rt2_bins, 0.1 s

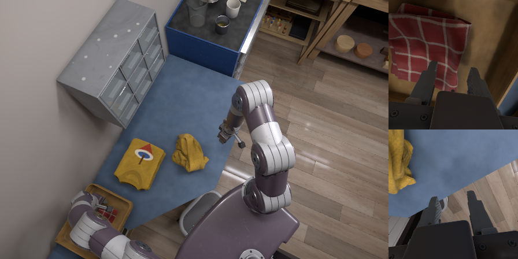R 314 -335 923, 1 0 -100, 0 -100 0, 44. L 526 336 817, -5 12 -99, 34 -93 -13, 50. Base. Camera 205 1 1957, 23 -23 -94, -71 -70 0

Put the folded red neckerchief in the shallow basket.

0 128 128 128 128 128 128 136 127 129 136 125 127 128 107 128 128 128
